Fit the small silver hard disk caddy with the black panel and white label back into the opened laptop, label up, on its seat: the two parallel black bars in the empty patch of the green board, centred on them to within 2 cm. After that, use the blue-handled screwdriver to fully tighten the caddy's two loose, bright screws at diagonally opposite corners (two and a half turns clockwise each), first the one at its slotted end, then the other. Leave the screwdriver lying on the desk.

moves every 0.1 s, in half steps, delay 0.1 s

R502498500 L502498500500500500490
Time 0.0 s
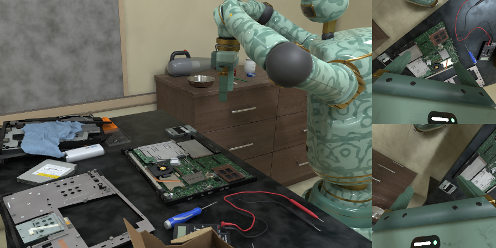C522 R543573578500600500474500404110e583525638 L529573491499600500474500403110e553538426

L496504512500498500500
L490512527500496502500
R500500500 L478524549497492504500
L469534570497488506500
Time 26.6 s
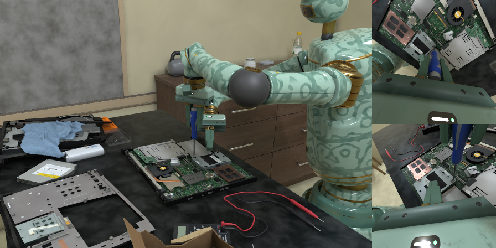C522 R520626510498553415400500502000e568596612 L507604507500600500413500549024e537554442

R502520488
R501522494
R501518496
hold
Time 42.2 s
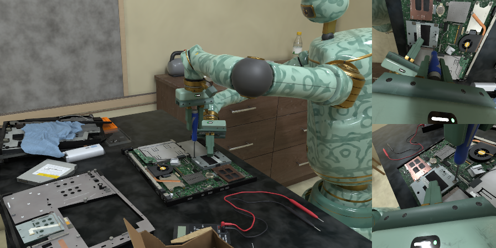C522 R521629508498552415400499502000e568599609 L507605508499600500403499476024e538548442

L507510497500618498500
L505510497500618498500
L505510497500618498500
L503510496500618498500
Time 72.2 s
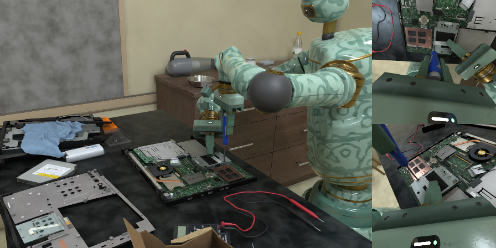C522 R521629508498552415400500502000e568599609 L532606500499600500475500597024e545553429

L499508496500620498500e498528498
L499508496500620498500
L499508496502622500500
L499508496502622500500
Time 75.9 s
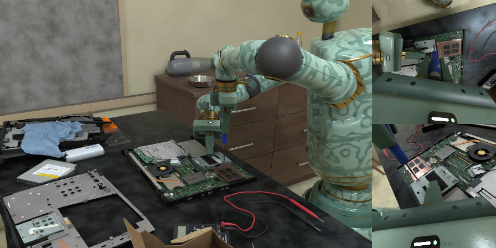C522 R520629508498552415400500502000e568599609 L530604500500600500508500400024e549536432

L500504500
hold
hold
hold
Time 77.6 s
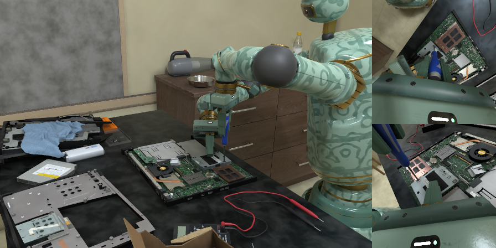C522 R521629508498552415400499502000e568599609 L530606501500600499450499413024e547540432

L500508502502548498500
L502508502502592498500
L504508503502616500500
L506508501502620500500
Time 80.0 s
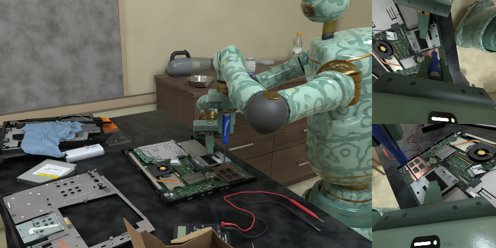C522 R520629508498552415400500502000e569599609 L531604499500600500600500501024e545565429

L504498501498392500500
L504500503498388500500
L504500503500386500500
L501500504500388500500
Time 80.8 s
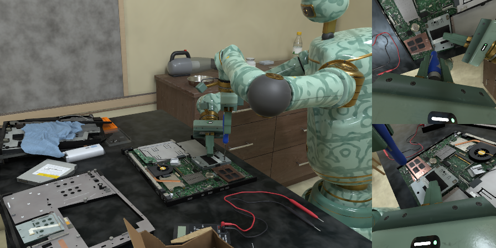C522 R521629508498552415400500502000e569599609 L532604500500600500497500600024e545555429

L497500504498388500500
L497500504498388500500
L497498504498388500500
L498498502500388500500
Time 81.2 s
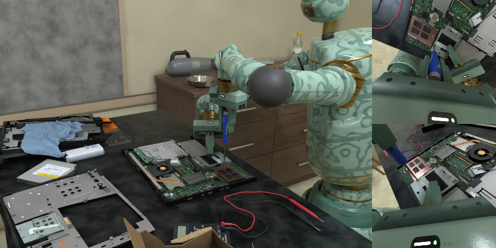C522 R520629508498552415400500502000e569599609 L532604501500600500426500567024e545550430

L496500501500386500500
L496500501500396500500e503472505
L496500501498432500500
hold
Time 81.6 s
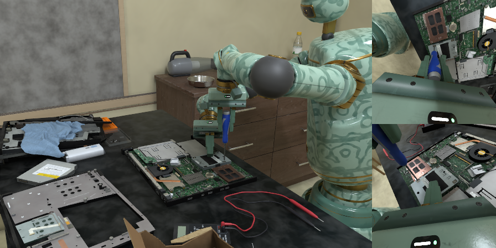C522 R521629508498552415400500502000e568599609 L531604501500600500400500497024e546545431

hold
hold
L502502498
L502506498
L500506498
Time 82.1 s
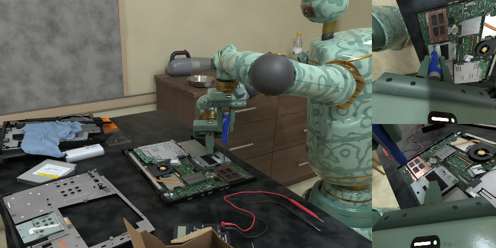C522 R520629508498552415400500502000e568599609 L531605501500600499400500492024e546544431

hold
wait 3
L500500502
L500502502
L500504500
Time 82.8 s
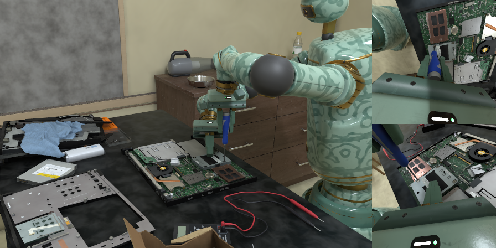C522 R520629508498552415400500502000e568599609 L531605501500600499400500493024e546545431

L500506500
L500508500502504500500
L502508500502528498500
L502508498502554498500
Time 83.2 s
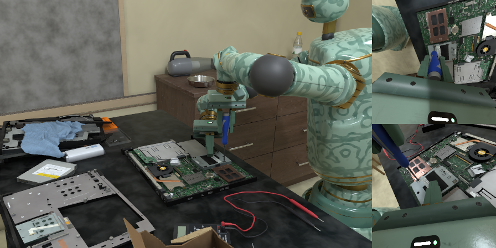C522 R521629508498552415400499502000e568599609 L531606501500600499400500494024e546545431

L504508499502576500500
L504508499502584500500
L502508498500558500500
L500508500500524498500
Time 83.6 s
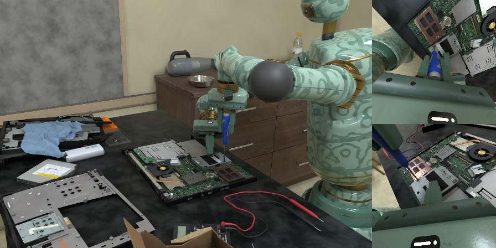C522 R521629508498552415400499502000e568599609 L531606501499600500409499540024e545548430

hold
hold
L502510498502542500500
L503510496502584500500
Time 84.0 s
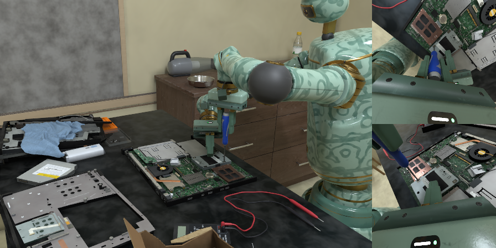C522 R521629508498552415400499502000e568599609 L531606501500600499413500550024e545549431

L503510496502604500500
L501510496502604498500
L501510496502604500500
L501510496502606500500
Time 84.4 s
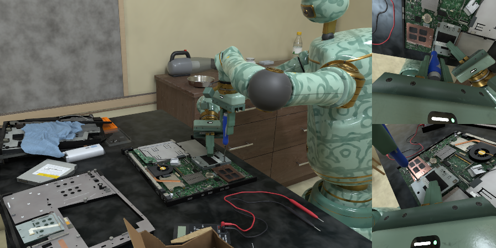C522 R521629508498552415400499502000e568599609 L532606501500600500462500592024e545553430

L501510496502606500500e503518494
L499510496502606500500e503520494
L499510496502604500500
L497510495502606500500
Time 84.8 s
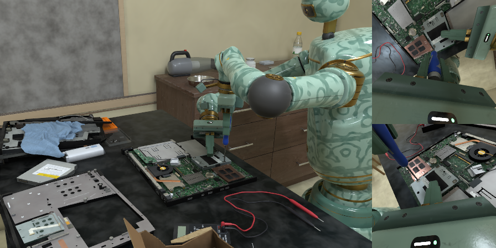C522 R521629508498552415400499502000e569599609 L532606500500600500535500594024e545556429

L496510497502606498500
L496510497502598500500
L498510500502564500500
hold
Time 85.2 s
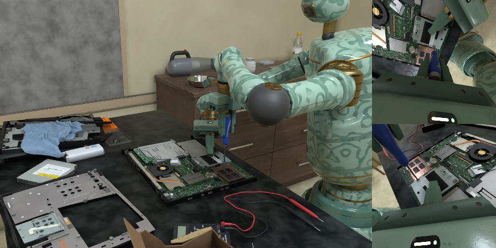C522 R521629508498552415400499502000e569599609 L531606499500600500589500546024e545561429

hold
hold
L500500500500492500500
L500492500500484500500
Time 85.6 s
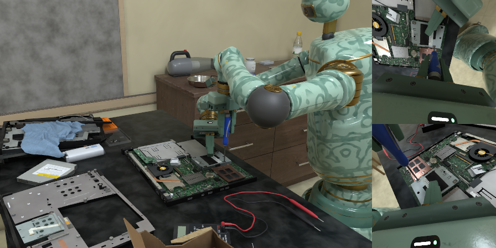C522 R521629508498552415400499502000e569599609 L531606499500600500593500536024e545561429

L500492500
L502494500500494500500
hold
hold
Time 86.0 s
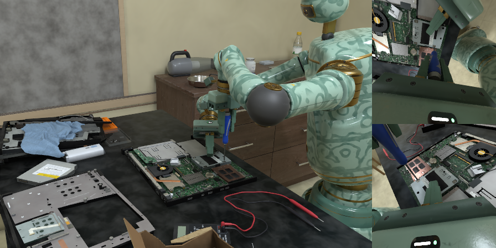C522 R520629508498552415400500502000e568599609 L531604499500600500590500543024e545560429

R500500502 L498484500504496501500
R499490504 L494468499508488501500
R500472510 L486464496514470500500
R499454518502498500500 L479470493524452500500
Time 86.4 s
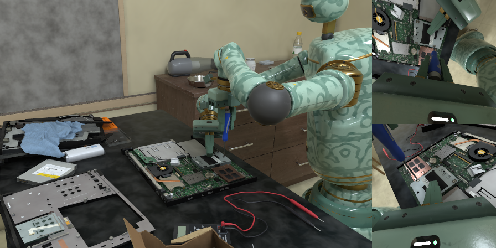C522 R520629508498553415400500502000e568598610 L531601499499600502588500547024e546559428

R491436519504494501500 L467482489535434495500
R482420513506490499500 L461490488542420490500
R473402502508484499500 L457494487547414483500
R466392497510480502500 L458494485550414478500
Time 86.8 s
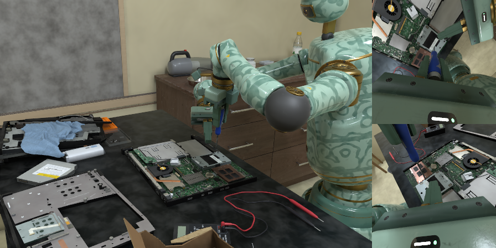C522 R518616512501555417400500499000e565590612 L525597497497597524559482578024e555561419

R467396493510482502500 L458496483549422473500
R471410491508486501500 L460496484543432472500
R478434486504490501500 L466496486534450475500
R485460477502494500500 L474496488523468481500
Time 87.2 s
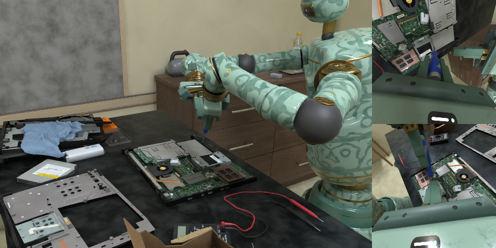C522 R511595511511561421401500486000e559571601 L516596494491584553504447585024e567563411

R492488472 L485498492511484492500
R500506472502498500500
R503512482 L500500500500498500500
R501506492500500500500 L502498500500500500500
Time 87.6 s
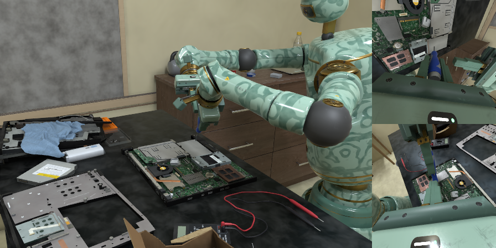C522 R509591505514562422402500483000e559566592 L512596492489579561487438578024e570563409

R500500500
hold
hold
L500500500
R502500500500500500540
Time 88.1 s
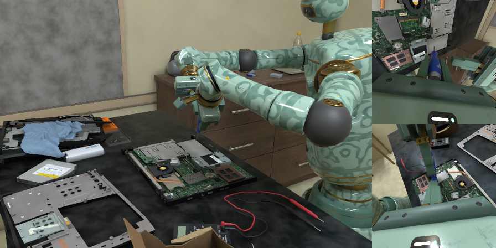C522 R509591504514562422402500483000e559566591 L512596492489579561487438578024e570563409

R502500500500500500540
R502500500500500500540
R500500500500500500516
hold
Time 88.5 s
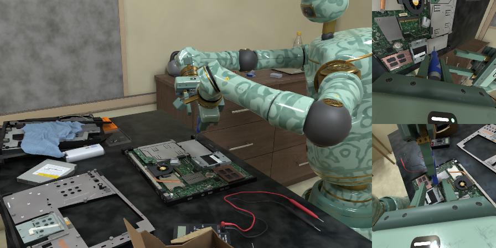C522 R509592504514562422402500483047e559566591 L512596492489579561487438578024e570563409

R502498500
hold
hold
hold
R502512486
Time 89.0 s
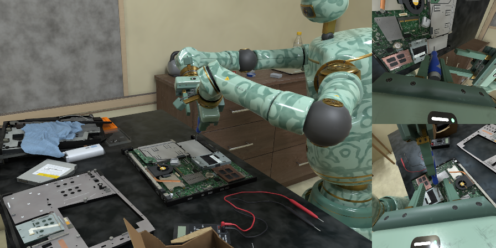C522 R509591504514562423402500483046e559566591 L512596492489579561487438578024e570563409

R506524473498500502500
R509536459
R509536457498498502500
R508532463
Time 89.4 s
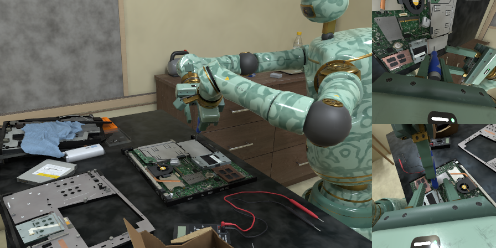C522 R510597498514561422402499482046e559569587 L512596492489579561487438578024e570563409

R506520473500500502500 L502498500
R504510486
hold
R500500500
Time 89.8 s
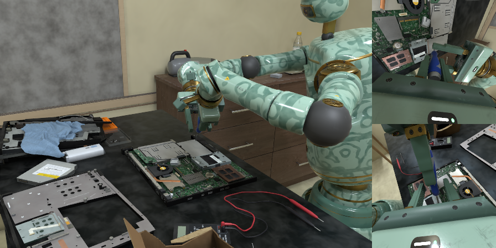C522 R511601493514561422402499482046e560571582 L512596492489579561487438578024e570563409

hold
hold
R502498500500500500460
R502498500500500500460
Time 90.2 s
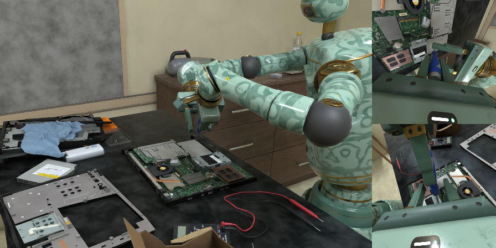C522 R511601493514561422402499482046e560571581 L512596492489579561487438578024e570563409

R500498500500500500462
hold
hold
hold
L502500500500500500522
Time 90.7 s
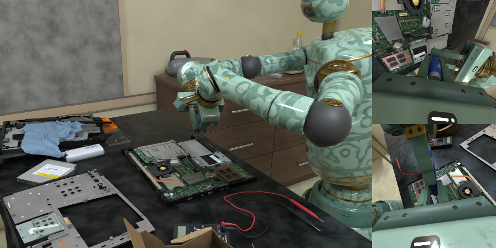C522 R511601493514561422402499482017e560571581 L512596492489579561486438578024e570563409

hold
hold
R502498500
L503490496
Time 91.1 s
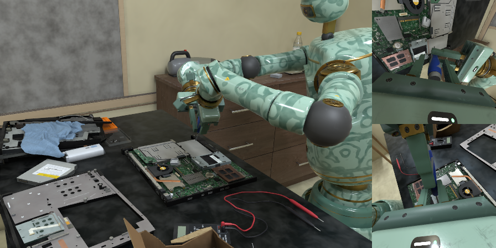C522 R511601493514561422402499482017e560571581 L512596492489579561486438578046e570563409

L504478486
L506464475
L508454465502500500500
R502498500501506494500 L505454466506500501500
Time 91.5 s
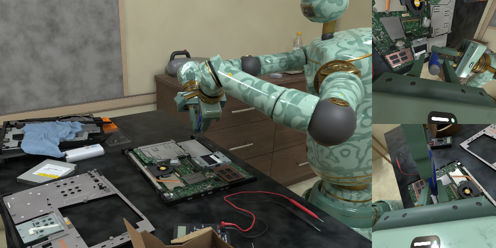C522 R511601493514561422402499482017e560571581 L513591488489579561486438577046e572562408

R504496499503516480500 L501460470514500502500
R506496499508528465500 L493474470520500503500
R509494497510538451500 L483488467524500504500
R509494497512548437500 L479496466522500503500
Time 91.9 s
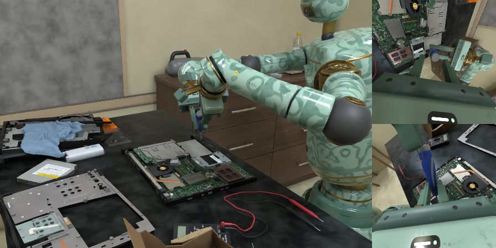C522 R512601493513561422402517497017e560571582 L512584481488571569488430570046e577561406

R509494497512558427500 L478498470518500503500
R509492497514562423500 L485500479512500504500
R509492497515562421500
R509492497514558425500
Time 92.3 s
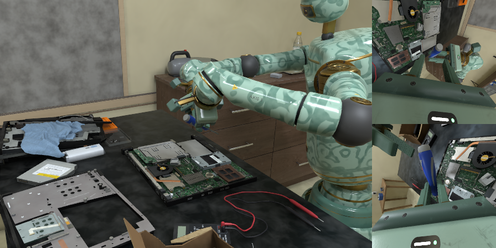C522 R513599493513561422430561537017e560571584 L508584476487563577489422562046e581561405

R509494497510552435500
R508494499508542449500
R506494499506530462500 L502498500
R504494499504518476500
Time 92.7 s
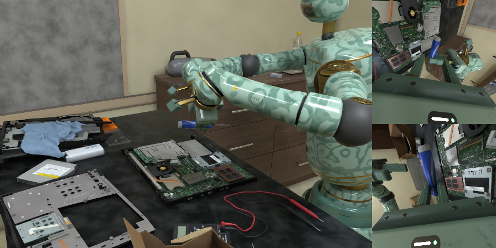C522 R515599492513561422478578558017e559570585 L508584476487563577489422562046e581561405

R502498498502508490500
hold
R502498500
R502498500500500500500
hold
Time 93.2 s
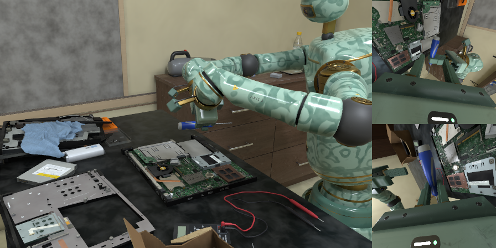C522 R515598492513561422487579560017e559570585 L508584476486563577490422562046e581561405

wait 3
L504498503
hold
L502498500
hold
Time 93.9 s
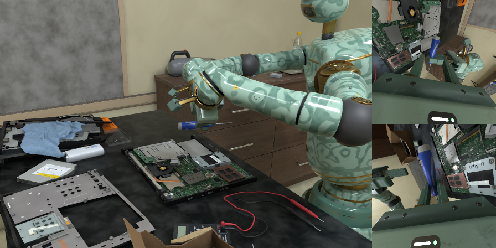C522 R515598492513561422488579560017e559570585 L508584476487563577490422562046e581561405

L500500502
L500510512
L500522526500498500500
L497534544500494502500
L495544554500492502500
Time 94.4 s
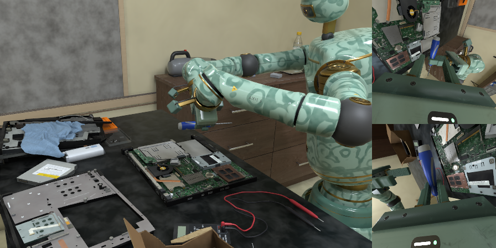C522 R515598492513561422488579560017e559570585 L508586479486563577489422562046e580561405

L493544556500492502500
L494540548500494502500
L494528536500496502500
L496518524
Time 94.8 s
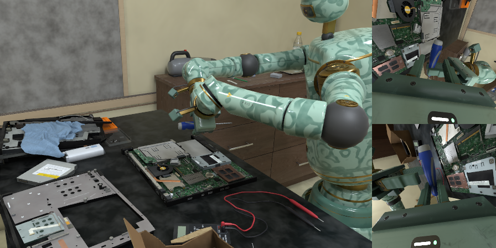C522 R515598492513561422488579560017e559570585 L507595490482563575487422562046e576563407

L500508514
hold
L502500500
hold
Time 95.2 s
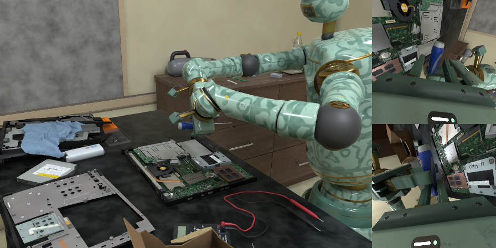C522 R515598492513561422488579560017e559570585 L506598493481563575487422562046e574564407

L500498498500500500460
L500498500500500500460
L502498500500500500460
hold
hold
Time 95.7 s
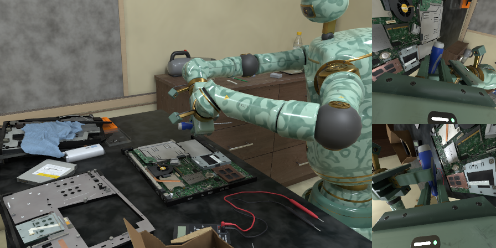C522 R515598492513561422488579560017e559570585 L506598493481563575487422561023e574564407

hold
R500498500500500500523
hold
hold
hold
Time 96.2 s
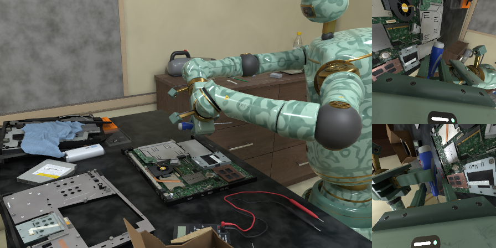C522 R515598492513561422488579560040e559570585 L506598493481563575487422562023e574564407

R501492508
R498480524
R495464546
R496452564e495486558
R498448575 L498502489
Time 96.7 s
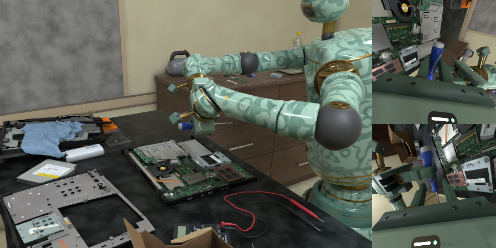C522 R514594496513561422488579560040e559568590 L506598493481563575487422561023e574564407

R502450573 L495506469
R508460562 L491512442493496495500
R511470546 L487520415482492489500
R509482532 L485526392469488481500
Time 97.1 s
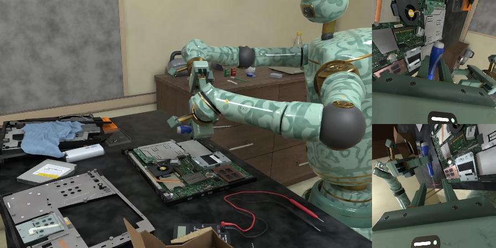C522 R515585511512561422488579560040e559565603 L505600487481564574485423563023e576563406

L483530380458484473500
L482532374448478469500
L482532374444474471500
L485532380445474475500e468498511
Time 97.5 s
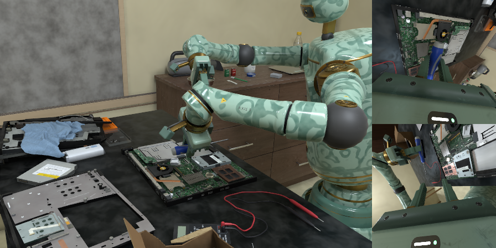C522 R515582515513561422488579560040e559564607 L501606463487585552466447578023e575563407

R502498500 L485530390449476480500
L487534405456478485500
L490546421461482488500
L493560442469486491500
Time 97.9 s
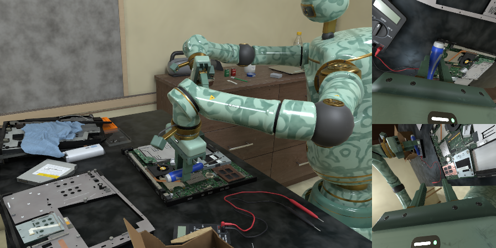C522 R516582515513561422488579560040e559564607 L498613440495598518446482582023e570563409

L496574461477488494500
L500576478486492496500
L500566490
L500550498498500502500
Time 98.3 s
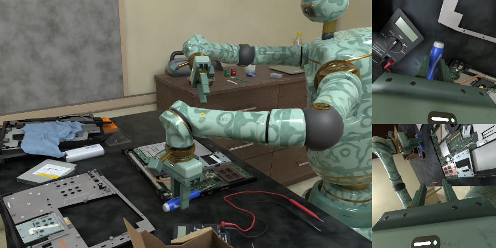C522 R516582515513561422488579560040e559564607 L497627431500600501438499579023e567566411

L502534500
L502520500
L502508500500500500500
hold
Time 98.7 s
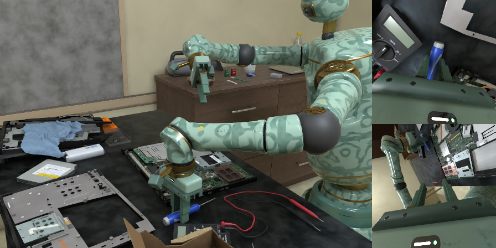C522 R516582515513561422488579560040e559564607 L497635430499600500438500579023e566568411

hold
hold
hold
R500498498
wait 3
L500502500500500498512
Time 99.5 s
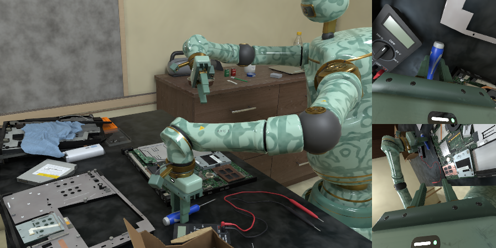C522 R516582515513561422488579560040e559564607 L497635430499600500438500579023e566568411

hold
hold
hold
L502490500
